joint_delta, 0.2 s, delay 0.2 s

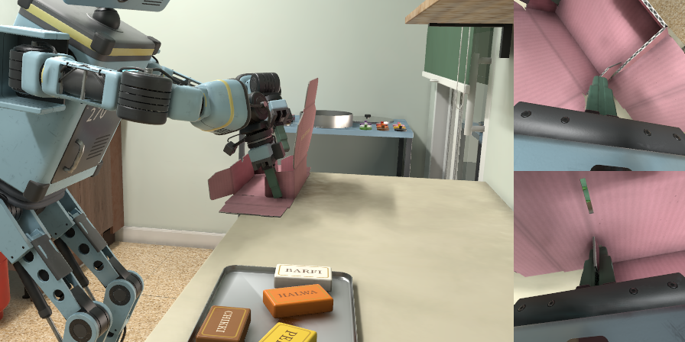R joints 111 26 -94 92 65 -75 70, 594 -105 837, 34 1 -94, -1 100 0, 2. L joints 86 41 -54 106 68 -70 82, 575 126 907, 38 -49 -79, -34 72 -61, 0. Torso joints 385. Base. Camera 799 -1396 1168, -19 96 -21, 98 20 2

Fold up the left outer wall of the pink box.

R487497493489499512491498 L487545540507588509445500 B500500500
